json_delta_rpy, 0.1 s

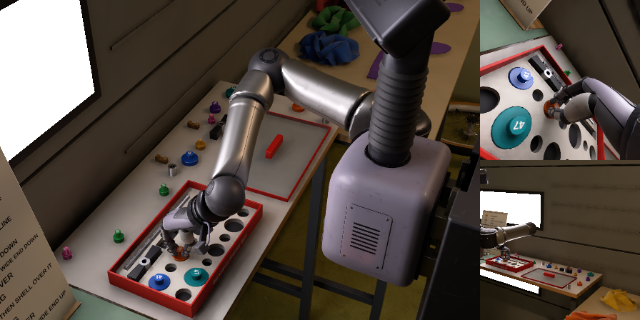R 402 65 36, 3 -3 -100, 100 1 3, 7, tips 13 27 104, 20 44 105, 5 49 105, -9 35 50. Base. Camera -87 762 914, 36 -70 -61, -89 -46 0

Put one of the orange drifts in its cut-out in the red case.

{"arm": {"position": {"x": -0.1, "y": 0.0, "z": -0.4}, "grip": 0.00}}
